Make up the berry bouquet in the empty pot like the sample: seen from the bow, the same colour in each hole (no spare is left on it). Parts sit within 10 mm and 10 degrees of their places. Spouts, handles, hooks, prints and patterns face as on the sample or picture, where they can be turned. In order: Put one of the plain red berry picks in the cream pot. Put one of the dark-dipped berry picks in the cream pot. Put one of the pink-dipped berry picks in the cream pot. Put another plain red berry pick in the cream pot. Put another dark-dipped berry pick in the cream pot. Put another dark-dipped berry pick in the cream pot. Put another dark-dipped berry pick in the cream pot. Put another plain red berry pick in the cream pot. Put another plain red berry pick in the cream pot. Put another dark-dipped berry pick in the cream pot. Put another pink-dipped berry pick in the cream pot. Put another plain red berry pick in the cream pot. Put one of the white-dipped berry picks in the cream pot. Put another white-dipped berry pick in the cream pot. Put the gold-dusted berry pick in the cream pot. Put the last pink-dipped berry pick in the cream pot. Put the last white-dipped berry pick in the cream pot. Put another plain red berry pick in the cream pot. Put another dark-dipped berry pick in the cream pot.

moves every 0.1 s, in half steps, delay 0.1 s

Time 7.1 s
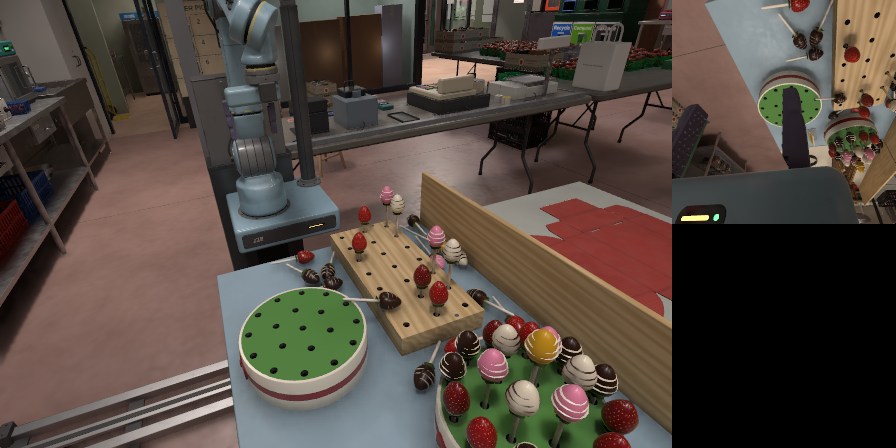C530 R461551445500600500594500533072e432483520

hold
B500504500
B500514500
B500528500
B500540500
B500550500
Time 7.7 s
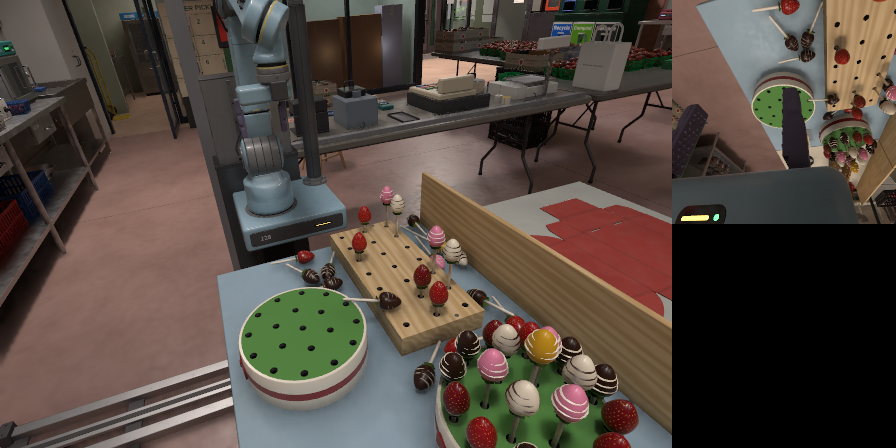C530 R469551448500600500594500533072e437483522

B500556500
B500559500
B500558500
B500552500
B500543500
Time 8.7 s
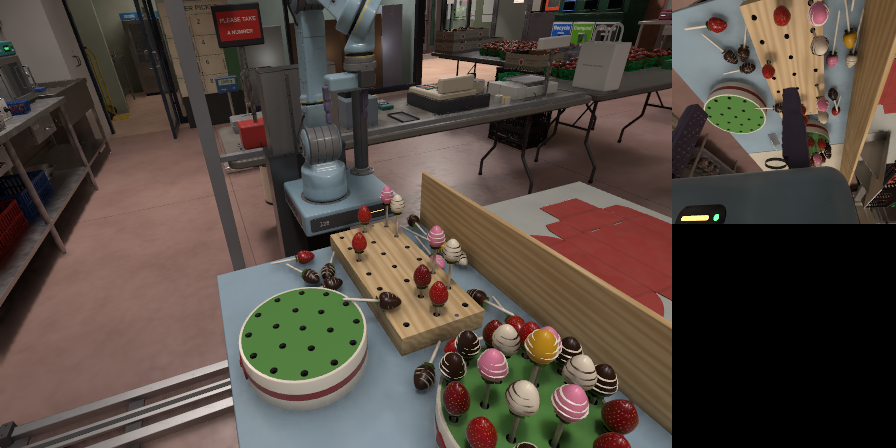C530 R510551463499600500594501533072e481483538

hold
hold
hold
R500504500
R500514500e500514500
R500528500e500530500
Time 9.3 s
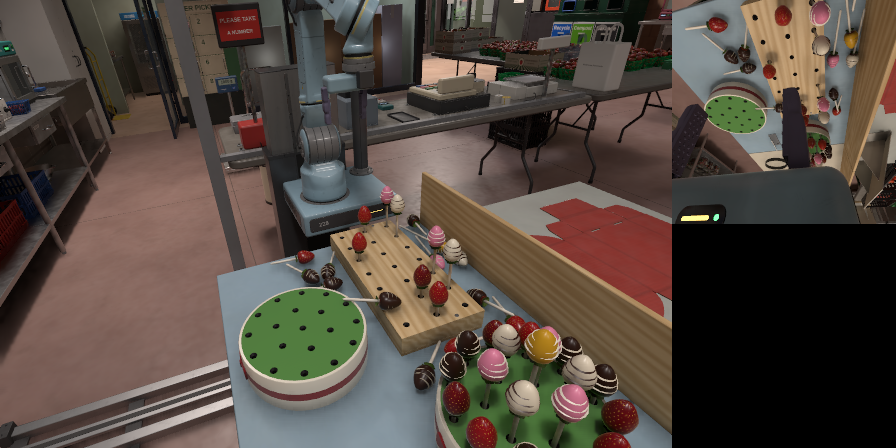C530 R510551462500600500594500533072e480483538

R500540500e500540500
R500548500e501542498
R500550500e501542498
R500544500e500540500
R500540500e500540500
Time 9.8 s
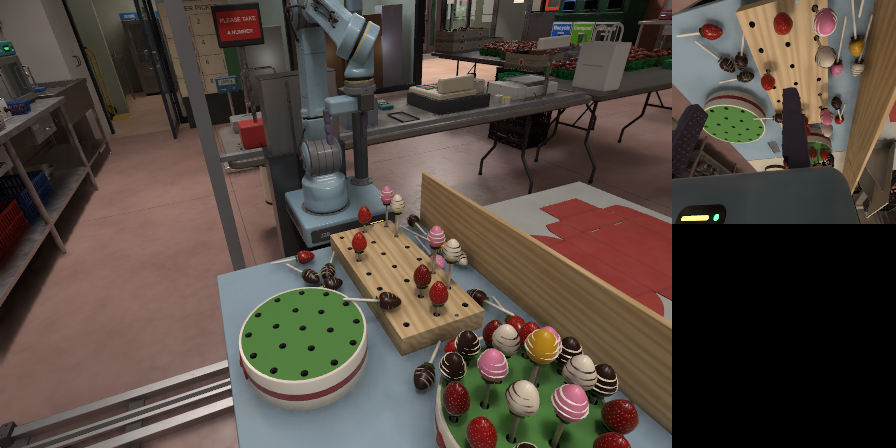C530 R510564462500600500594500533072e480493538

R500540500e500540500
R500540500e500540500
R500538500e500540500
R500538500e500540500
R500538500e500540500
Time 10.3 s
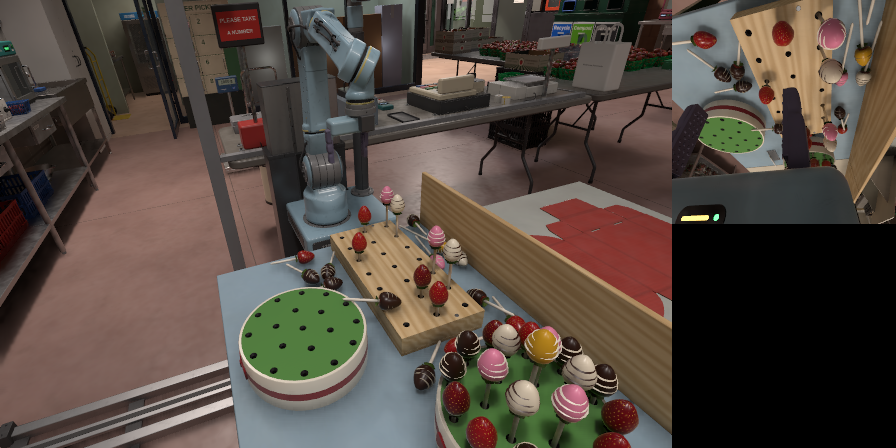C530 R510575462500600500594500533072e480505537

R500540500e500540500
R500538500e500540500
R500534500e499540502
R500522500e499534504
hold
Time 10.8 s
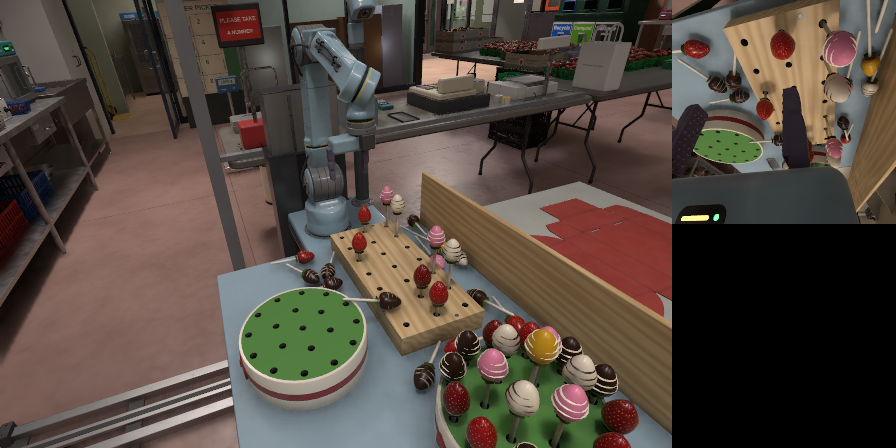C530 R510585462500600500594500533072e480516538

hold
hold
hold
hold
R492504497500508500500
R483508494499518502500
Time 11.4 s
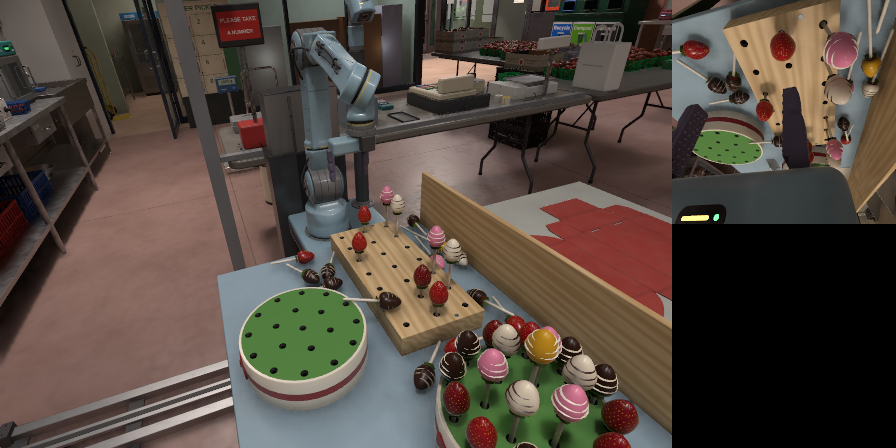C530 R510585462500600500594500533072e480518538

R474512488497530501500
R469516484498540499500
R461522484501548498500
R456528480501552496478
R454534479501554496500
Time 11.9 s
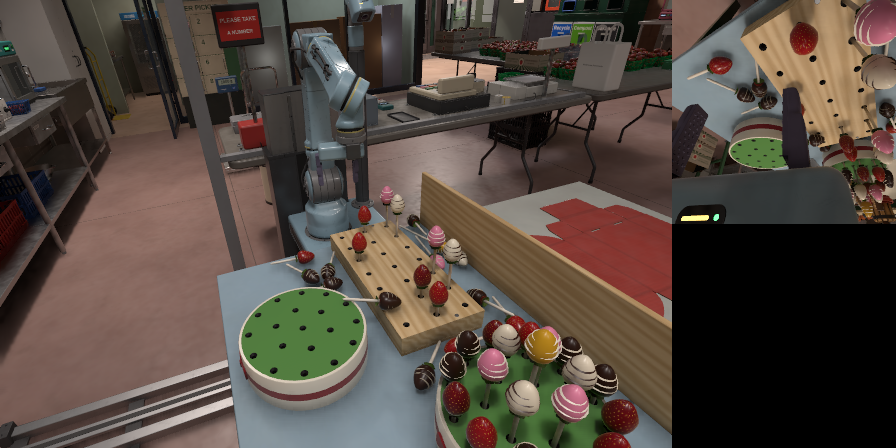C530 R502589459499600499600501503072e480518537

R454538479501554496500
R456540480501554498500
R456544480501554503500
R458548476500554506500
R458548474497552509500
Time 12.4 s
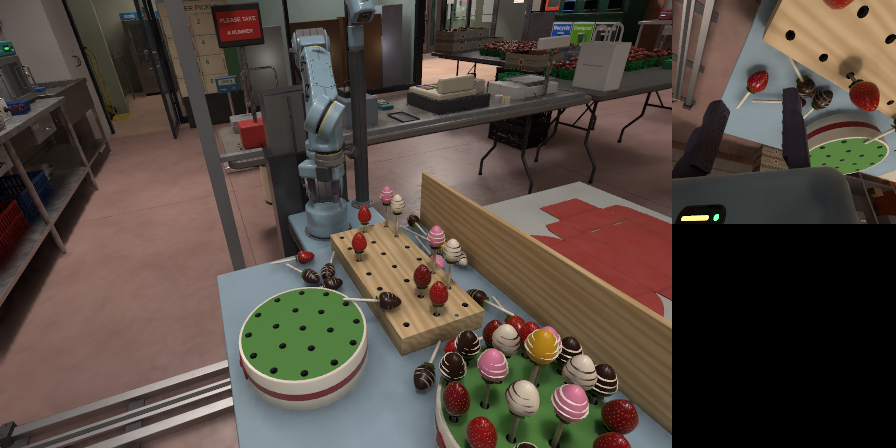C530 R489600453501600500588499452050e481518530

R457546471493552512500
R458546470493552514500
R459544466493552514500
R462544465491552512500
R468540467490546509500
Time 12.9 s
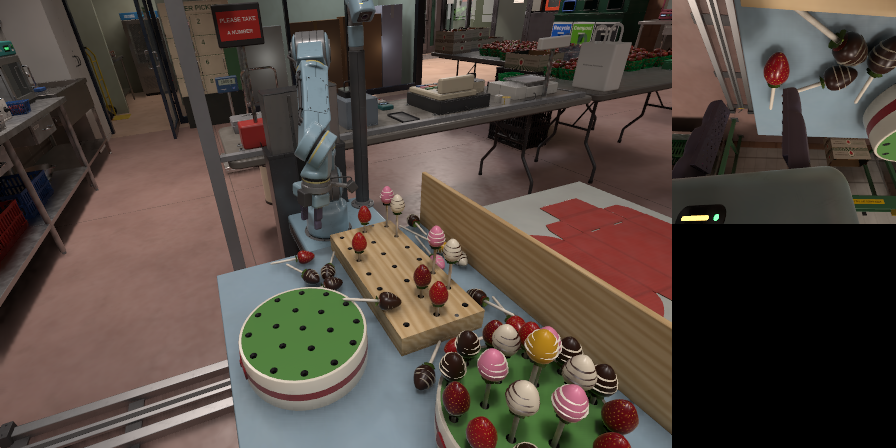C530 R478613445489599497554503416050e482519518

R474536473493538506500
R482532480497526503500
R488528487497516501500
R493516495
hold
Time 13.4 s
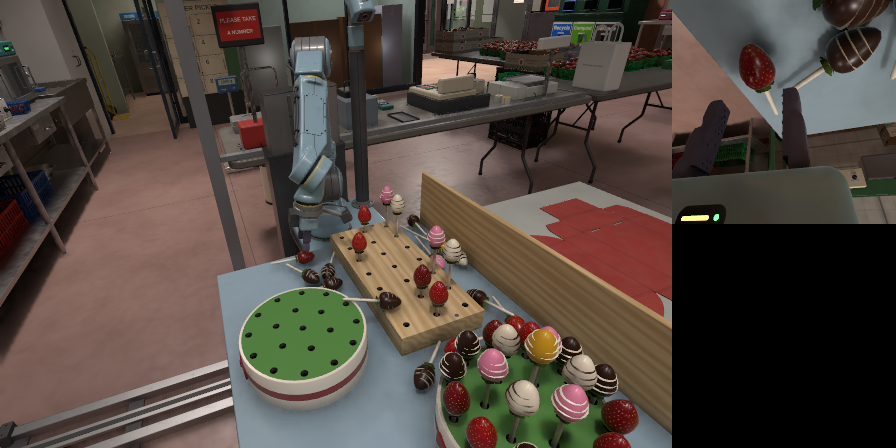C530 R471622439483598496525500403050e482522506

hold
hold
R499512502500502500500
R497526503
R495538502500502500500
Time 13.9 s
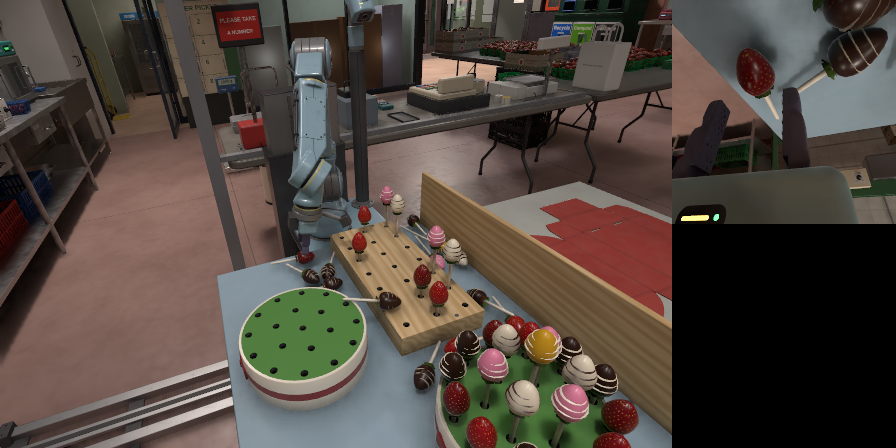C530 R471625439483598496524500403050e482522505

R495542502
R495536502
R494526504
R495514507
R497506509
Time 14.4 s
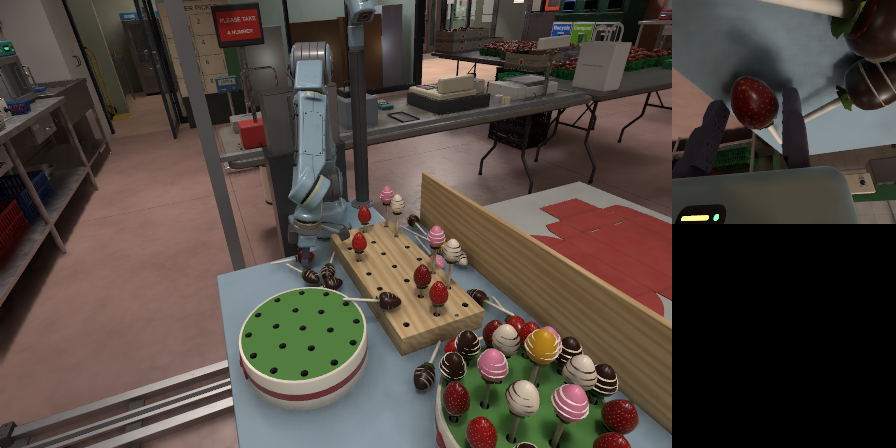C530 R469634440483598496523500403050e483524499

R500502506
hold
R500500500
R500500500500500500482
R500500500
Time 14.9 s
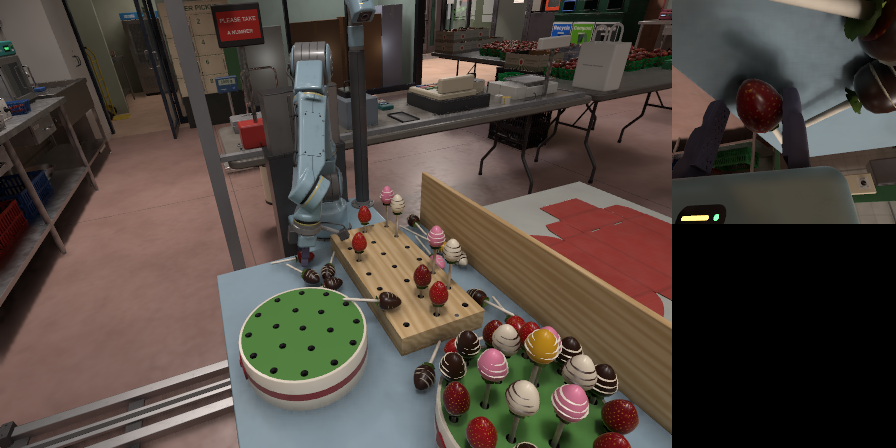C530 R469635441483598496523500403050e482524499

hold
hold
hold
hold
R500484500
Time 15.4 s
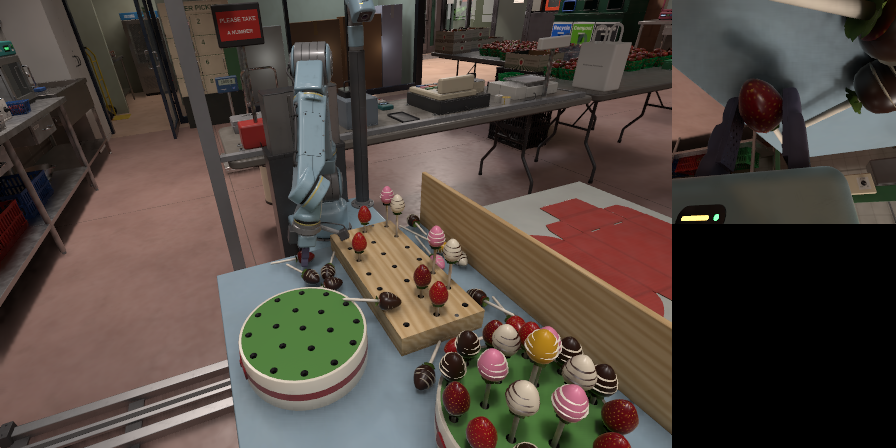C530 R469635441483598496523500403033e482524499

R501466496500502496500
R504450482499508487500
R509442465498512476500
R516430444496512464500
R522426429493512457500
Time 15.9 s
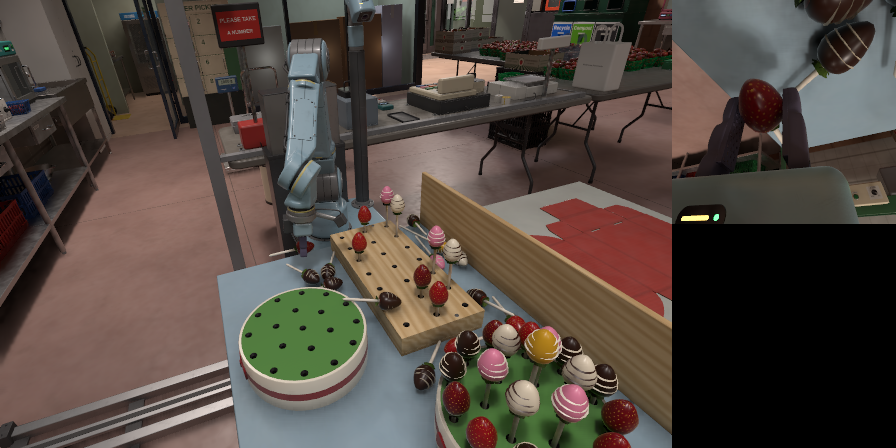C530 R471622435496600495516496401033e480522504

R527428416492510452500
R532432407492508452500
R534442402494506453500
R537446394495506451500
R536456392496508452500
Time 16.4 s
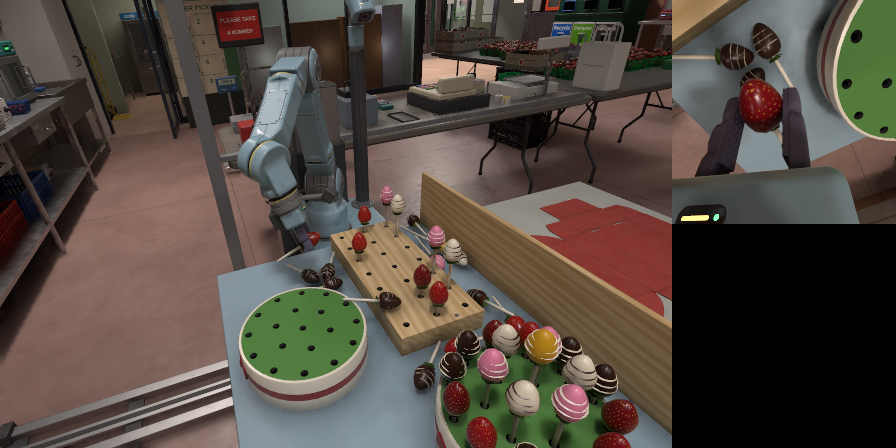C530 R479604411538592488503486401033e474526495

R536464392498510452500
R533470388500512453500e462560413
R529476387502516454500
R525482386503518452500
R521488386501518451500
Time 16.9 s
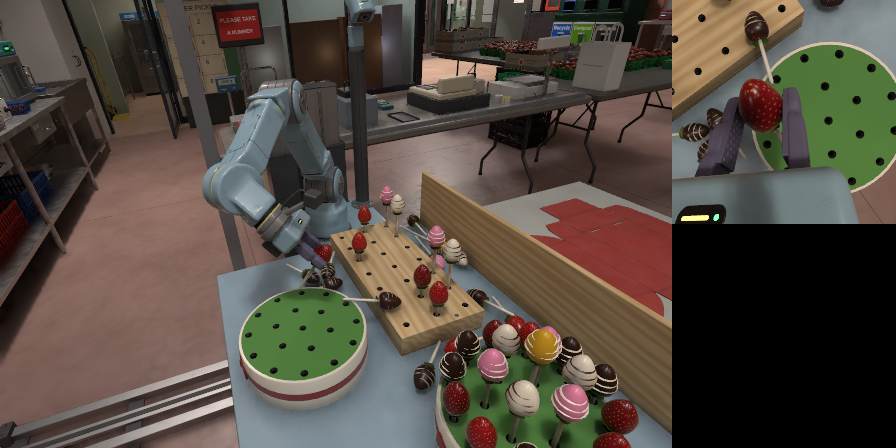C530 R487594381572567481485488402033e466540472

R515492390499520451500
R512496392500520449500
R508504403496518452500
R503508422494514459500
R501512445494510470500
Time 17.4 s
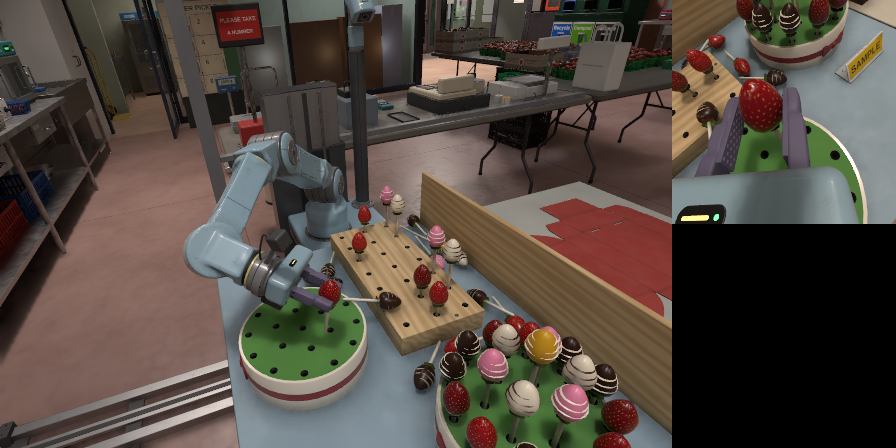C530 R490593353590529467466498406033e459564451

R501518464496506482500
R502514484499502491500
hold
hold
hold
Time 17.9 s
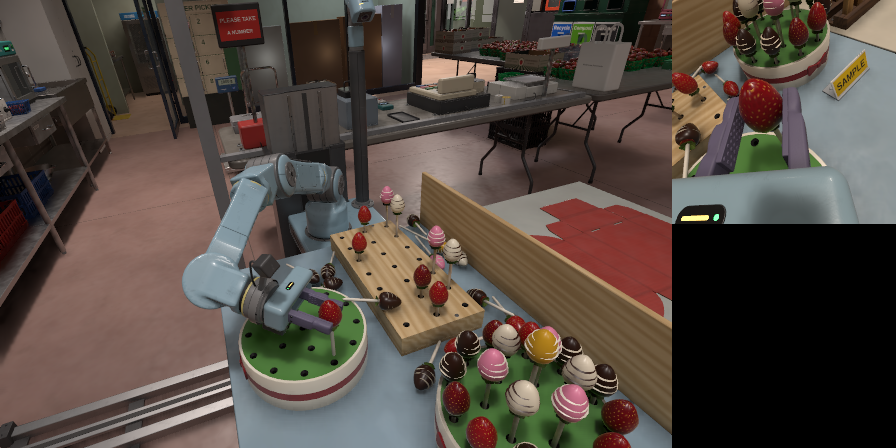C530 R490595346591518463463500407033e457575445

hold
R498504499499500497500
R496508499
R496512499
R500510500
R500512500
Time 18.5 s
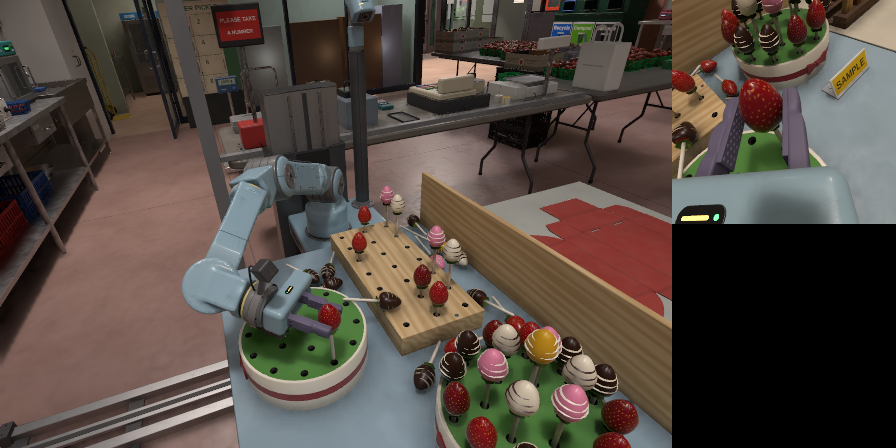C530 R490597346591517463463500407033e456576445

R500512500
R500512500
R500510500
R500512500
R500512500
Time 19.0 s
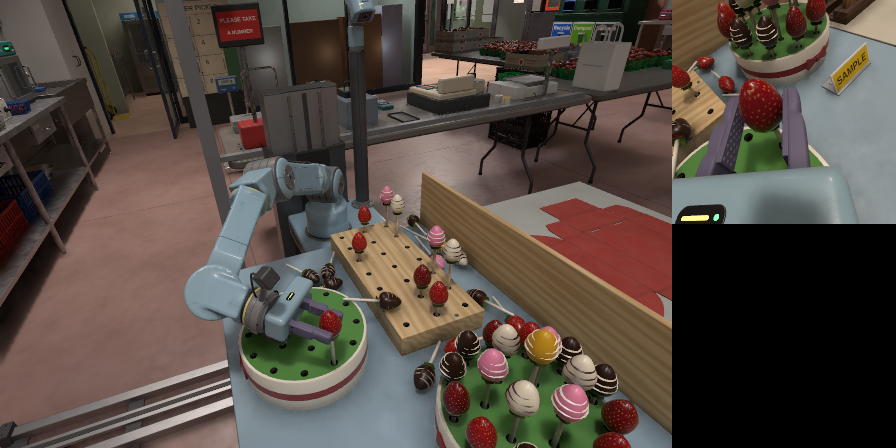C530 R490600346591517463463500407033e456577445

R500512500
R500512500
R500512500
R500510500
R500510500
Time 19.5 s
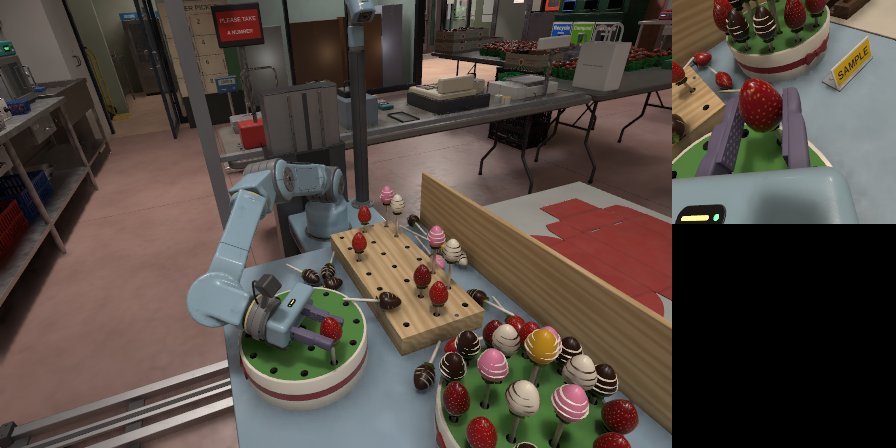C530 R490603346591517463463500407033e456578445

R500510500
R500512500
R500512500
R500512500
R500510500
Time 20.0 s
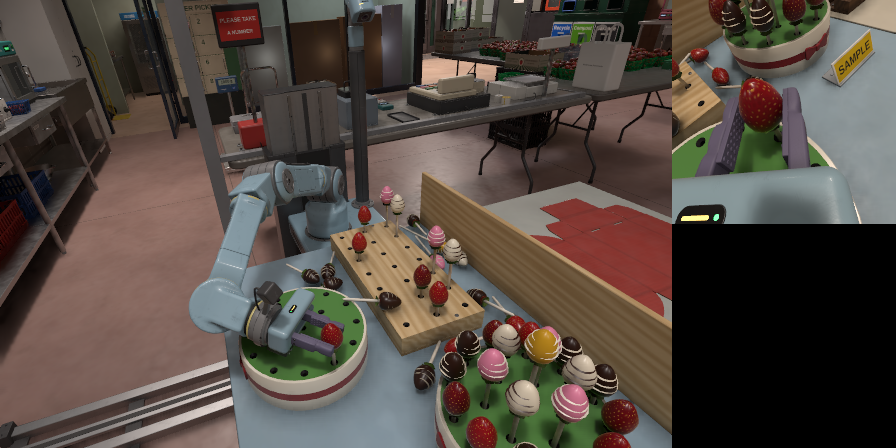C530 R490607346591517463463500407033e455579444

R500510500
R500510500
R500510500
hold
R498502499
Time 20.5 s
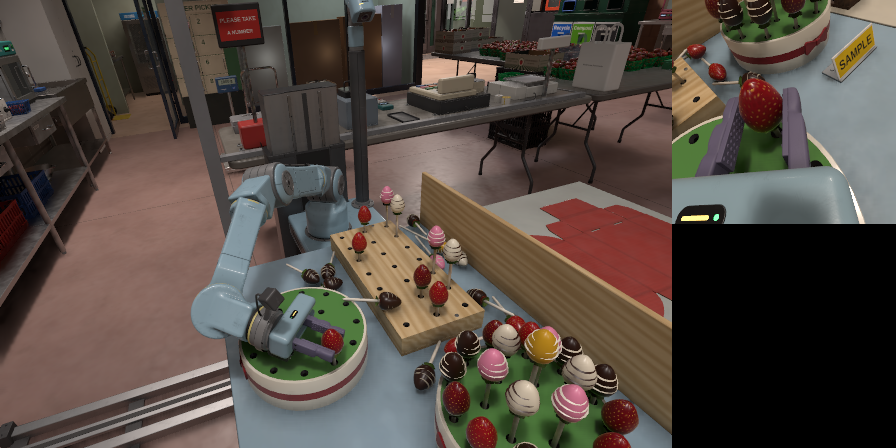C530 R490609346591517463463500407033e455580444

hold
hold
R500500500
R500500500500500500513
hold
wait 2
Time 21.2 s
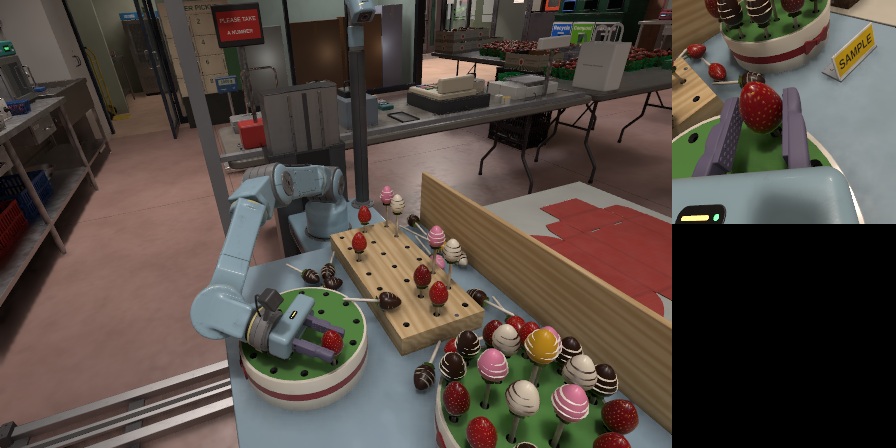C530 R490609346591517463463500407040e455580444

hold
hold
R490490498
R479478499
R472472507501500503500
R472470519504500508500
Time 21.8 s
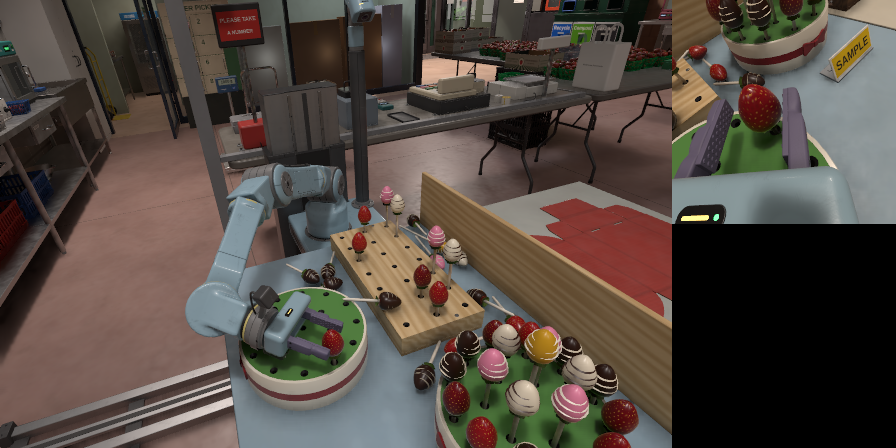C530 R487607346591517463463500407046e454580444

R472474535509498521500
R473482550517498534500
R475488561522500544500
R476492572524502550506
R480500576525502548500
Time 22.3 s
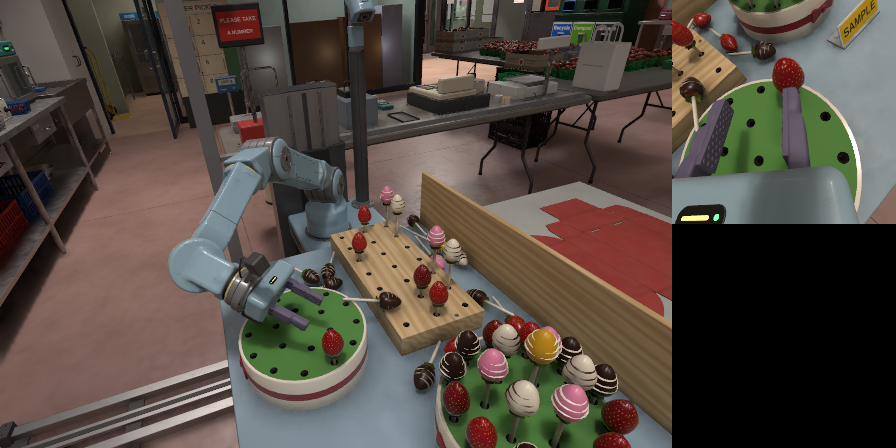C530 R480601357585542467463502407046e456564452

R483506581527502548500
R492512586528500551500
R496516586526496550500
R502524588526492552500
R503530589524490551500
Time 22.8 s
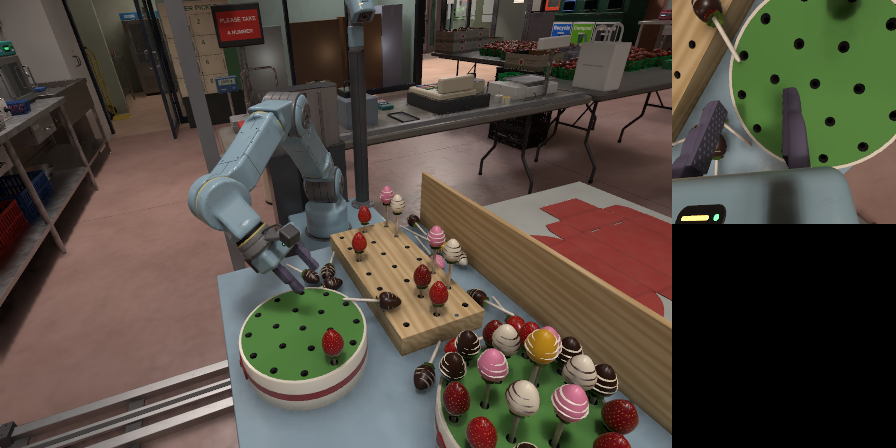C530 R476603380555582483461507408052e469544467

R503536589522486551500
R502540588518482549500
R499544583516482549500
R498548580515482550500
R494546568513484545500
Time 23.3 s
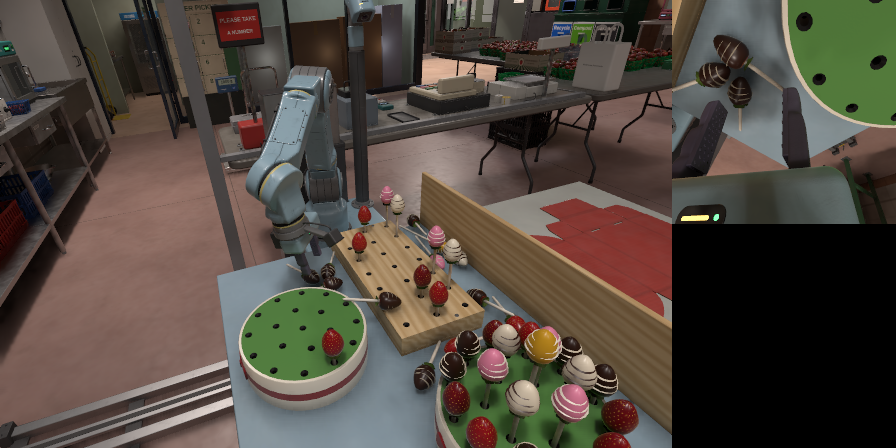C530 R476612404513599504470507405052e483534479

R493542555511488538500
R492538538509492529500
R496530522505496517500
R498518510502498507500
hold
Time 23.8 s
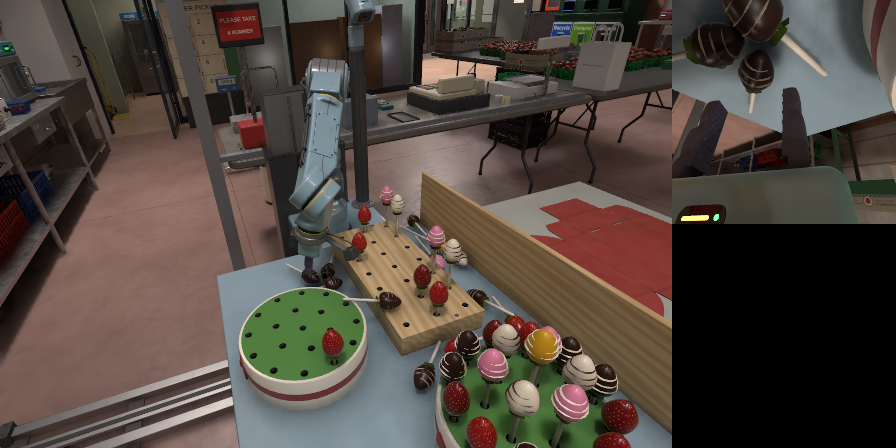C530 R475623417482598512477507403052e492533483

hold
hold
R499512502
R499526504
R499536504502500501500
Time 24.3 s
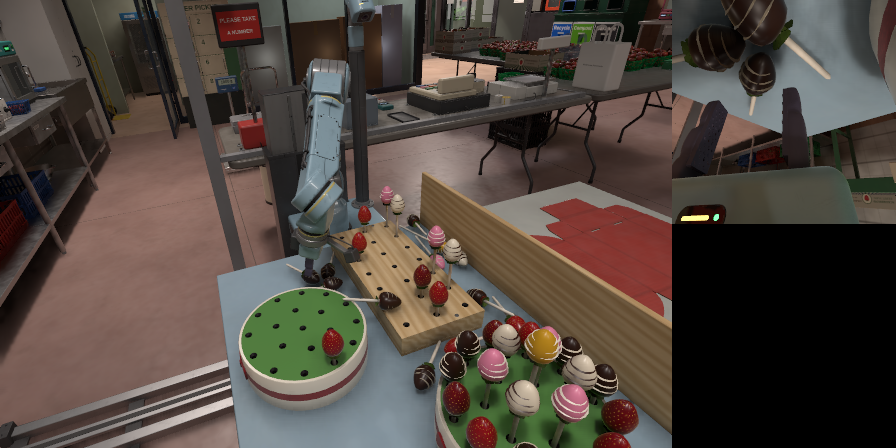C530 R475625417481597512478507403052e493533482

R496540505
R495534507
R497522508
R501512509
R503506510
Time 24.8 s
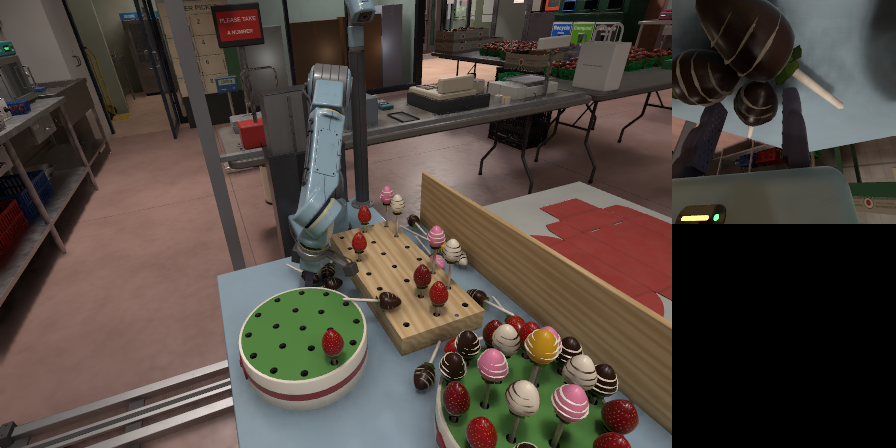C530 R474634419480597513478508403052e493535479

R502502507
hold
hold
R500500500500500500482
hold
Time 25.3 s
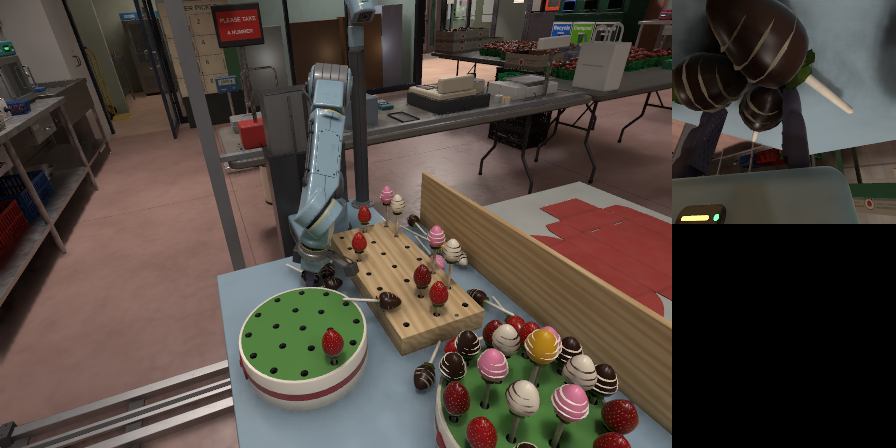C530 R474634420480597513478508403052e493535479

hold
hold
hold
hold
R500484500
R501468498497500497500
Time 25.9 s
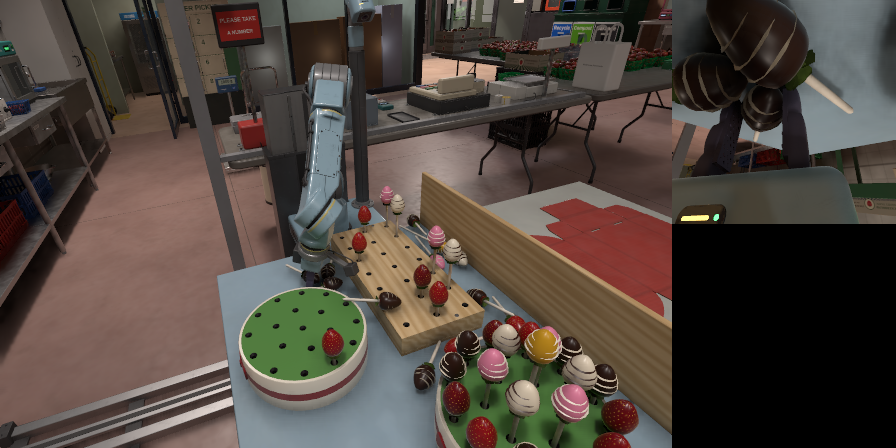C530 R474634420480597513478508403036e493535479

R503454486492498488500
R504444472487496476500
R503436458483496464500
R502434448480496456500
R504434437479496454500
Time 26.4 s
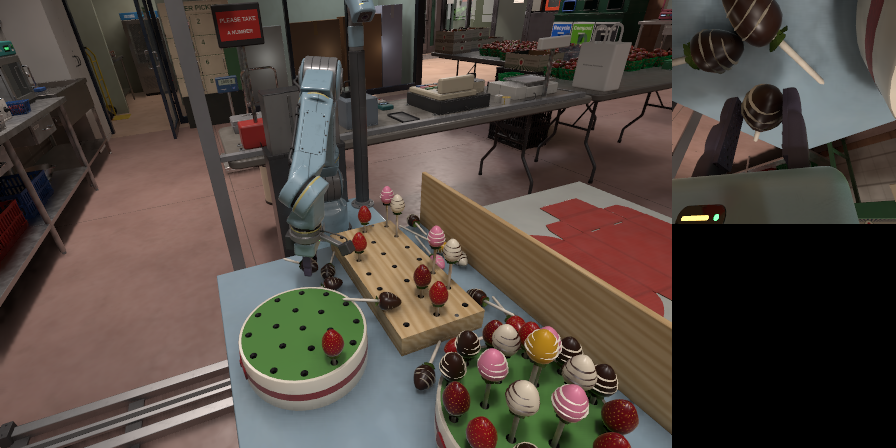C530 R475621415497600503480503402035e487531485

R504434431481496454500e445508486
R504436425481498453500
R503440418481498454500
R502444407478498456500
R501448404475500457500
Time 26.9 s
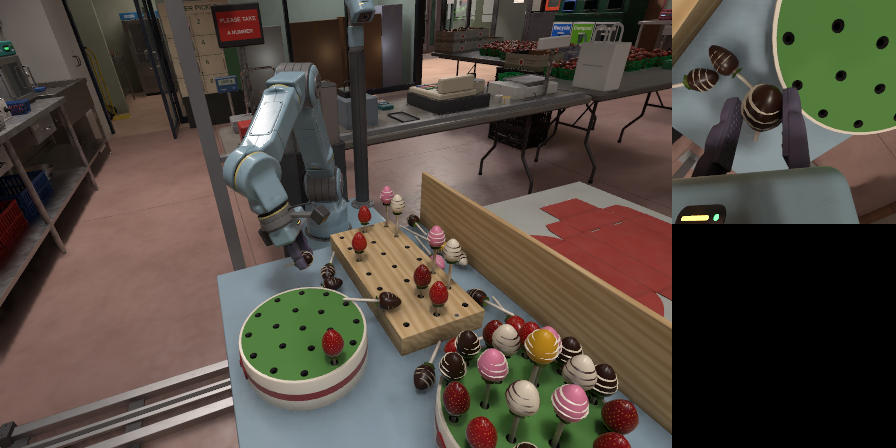C530 R476603395539591486482492402035e473534480

R503452401474500461500
R503458399471500464500
R505466395468500467500
R505472393463498467500
R508486396461496466500
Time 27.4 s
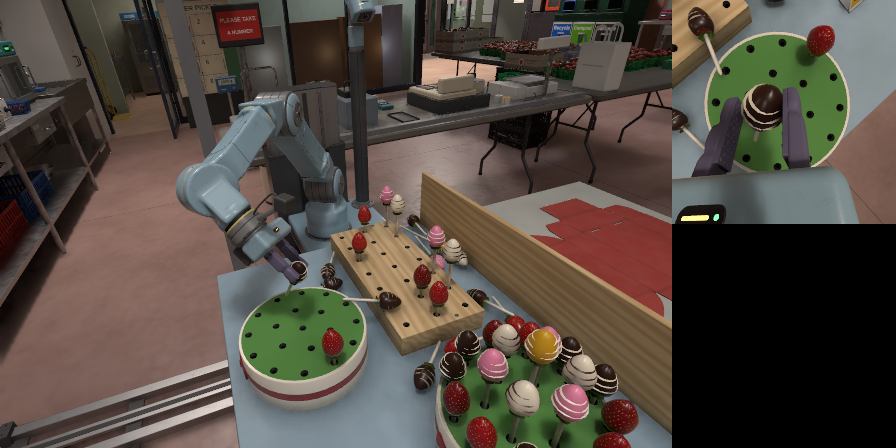C530 R476591368568565466476475406035e462547465

R509498405463496467500
R509506424469496469500
R506514443474496471500
R503520463482498479500
R501522479490500488500
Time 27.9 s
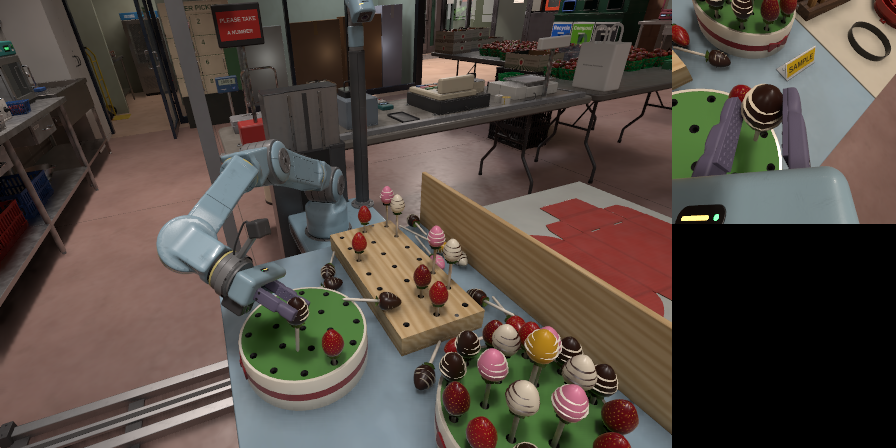C530 R478589345583530453469455416035e454570449

R503512492496500494500
hold
hold
R500500500
R500502500
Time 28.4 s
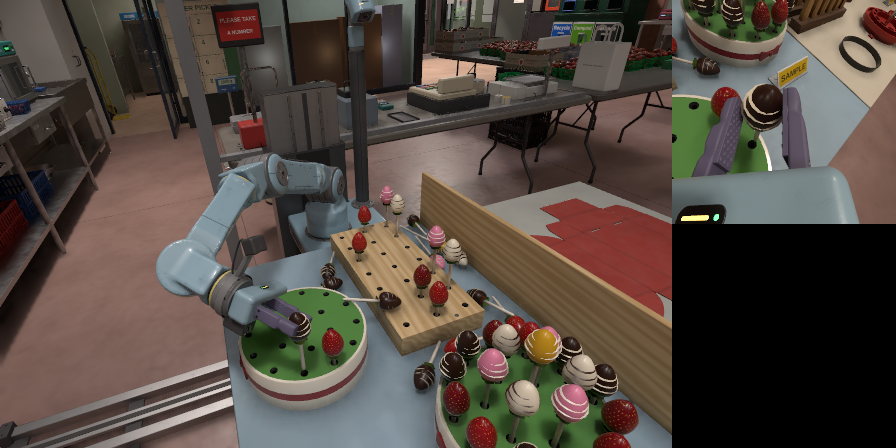C530 R478592343585523452467453418035e452575447

R498506499505500498500
R496510500508500496500
R498518499
R500522500
R500526500
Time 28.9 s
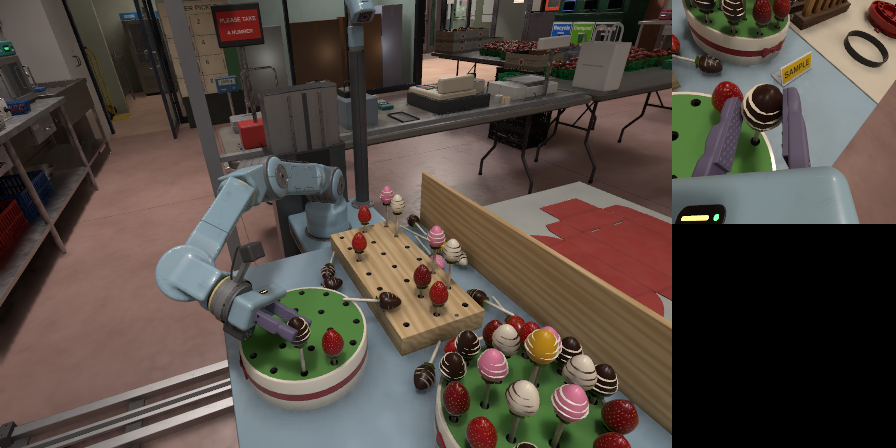C530 R478595343585523453466456417035e452577446

R498530499
R500536500
R500538500
R500532500
R500522500
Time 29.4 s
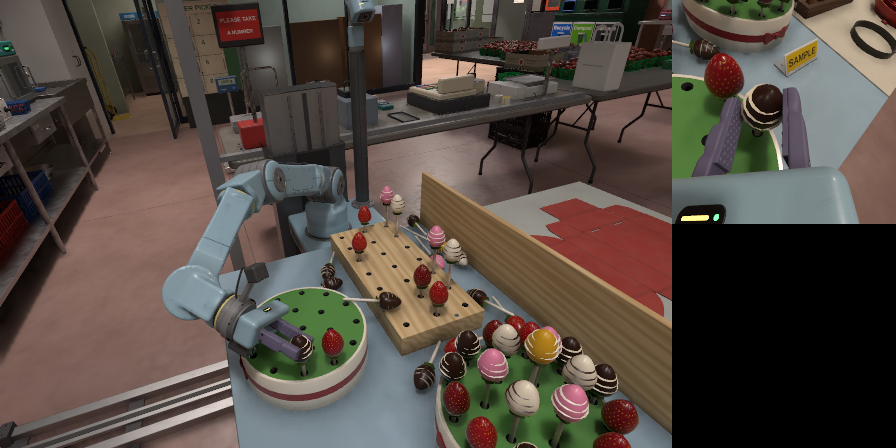C530 R477605343585523453466456417035e451579446

R500510500
hold
R500500500
hold
R500500500500500500513
hold
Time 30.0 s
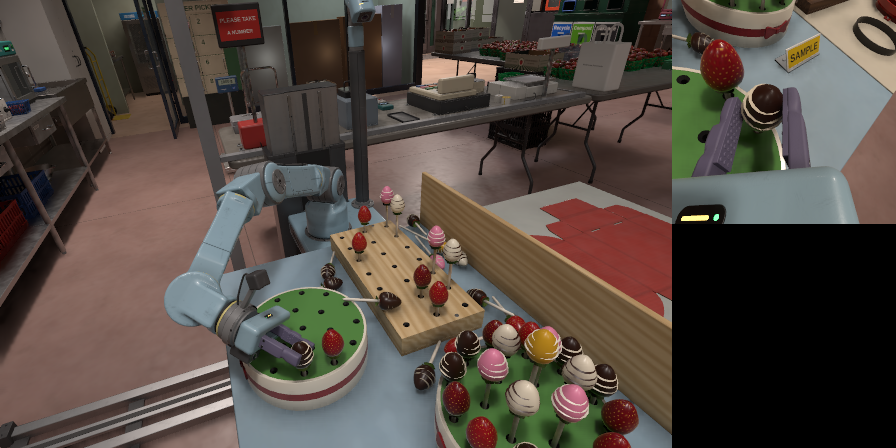C530 R478607343585523453466456417035e450580446

hold
hold
hold
hold
R492488504
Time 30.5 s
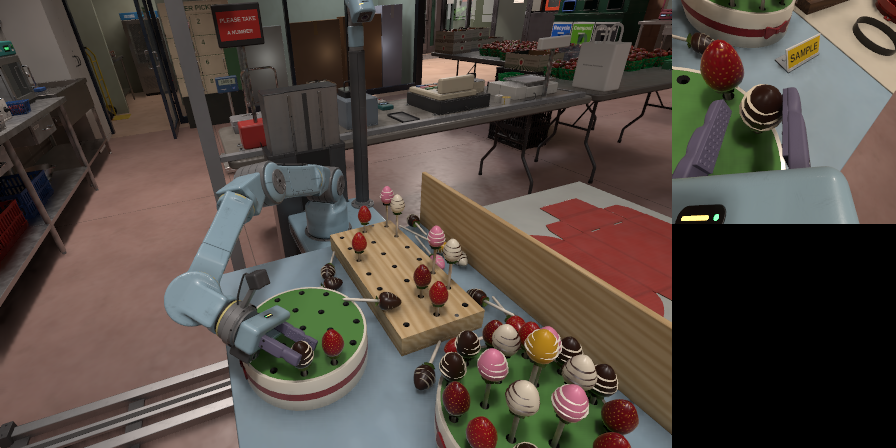C530 R478607343585523453466456417048e450580446

R484476509
R480470518
R486472531502500501500
R501474556506500502500
R513476575512502507500
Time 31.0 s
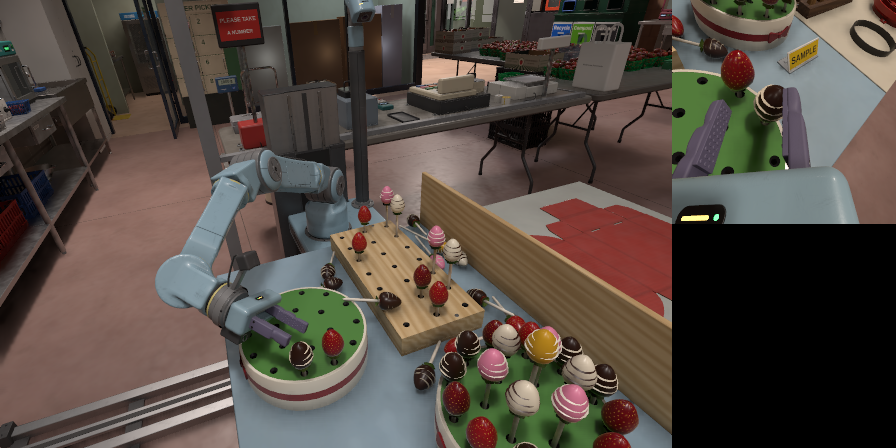C530 R474600348585524453466457416048e448573449

R524478592521502512500
R532482604527502514500
R536484609526502516500
R537488608526504516495
R537490608526504516500
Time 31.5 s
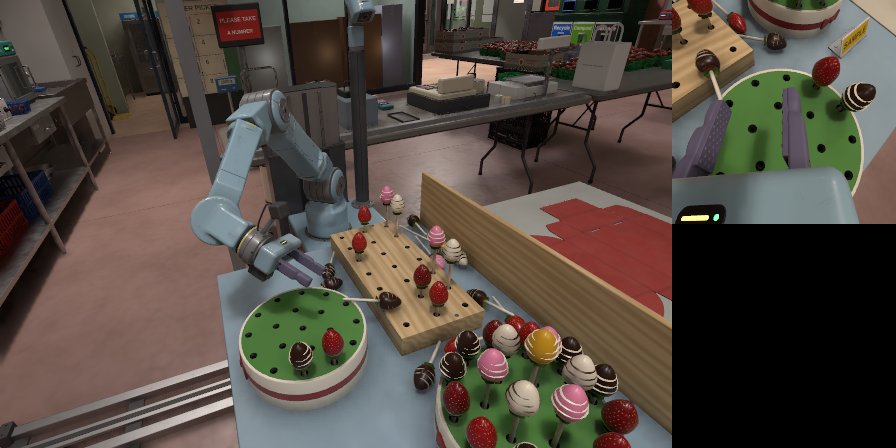C530 R482595375580543458468471410048e455545470

R538492610523504517500
R538492610522504517500
R541494609522504517500
R539494608522506517500
R539494608519506518500
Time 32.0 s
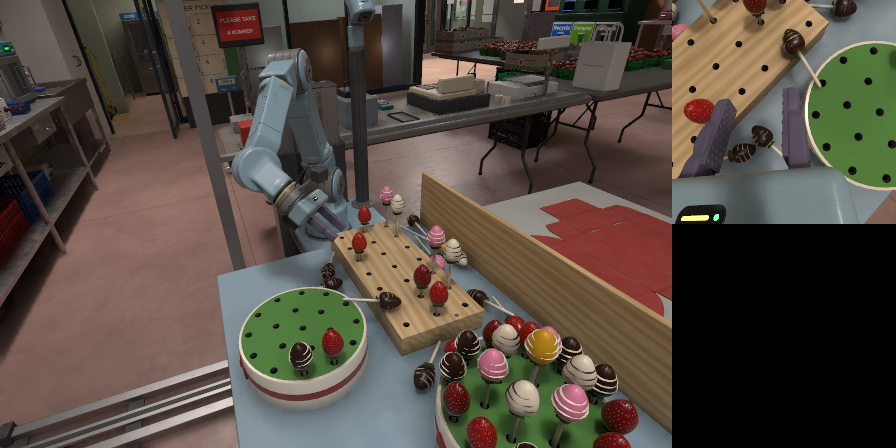C530 R493592405570562465467486407043e469527494

R540496611517506517500
R540498611517506517500
R539498608517506517500
R543500610515506518500
R542502605513506517500
